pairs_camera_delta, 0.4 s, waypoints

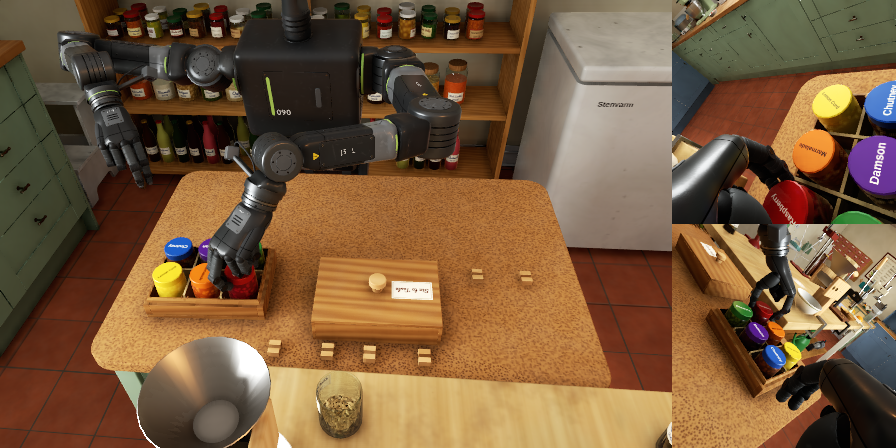R -399 -104 1048, 14 85 50, 45 40 -80, 63, tips 15 8 125, 24 85 126, 7 86 126, -10 40 66, -22 39 60. L -171 84 901, 3 75 66, 69 -49 53, 45, tips 15 -15 125, 24 -75 126, 6 -76 125, -10 -43 56, -22 -42 51. Base. Camera 1590, -3 -75 -66

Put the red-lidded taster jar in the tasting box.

R: position x=+0 y=+0 z=+0 thumb thumb_x=+0 thumb_y=+0 thumb_z=+0 index index_x=+0 index_y=+0 index_z=+0 middle middle_x=+0 middle_y=+0 middle_z=+0 ring ring_x=+0 ring_y=+0 ring_z=+0 little little_x=+1 little_y=+0 little_z=+0 | L: position x=+1 y=+6 z=+5 grip=-15 thumb thumb_x=+3 thumb_y=-33 thumb_z=-8 index index_x=-2 index_y=+16 index_z=-3 middle middle_x=+0 middle_y=+16 middle_z=-5 ring ring_x=+0 ring_y=+0 ring_z=+0 little little_x=+1 little_y=+1 little_z=+1
